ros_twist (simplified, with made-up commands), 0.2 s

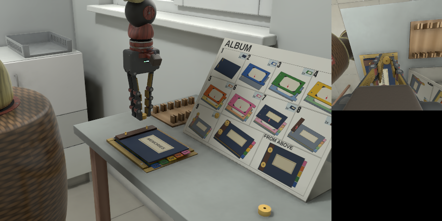R 456 -19 71, -1 0 -100, 99 -10 -1, 22. Base. Camera -108 -814 452, 59 72 -37, 77 -63 0

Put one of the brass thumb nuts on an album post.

twist: {linear: {x: 0.007, y: -0.007, z: -0.015}, angular: {x: -0.01, y: -0.01, z: 0.03}}
gripper: {position: 0.000}
cmd_vel: {linear: {x: 0.000, y: 0.000}, angular: {z: 0.00}}
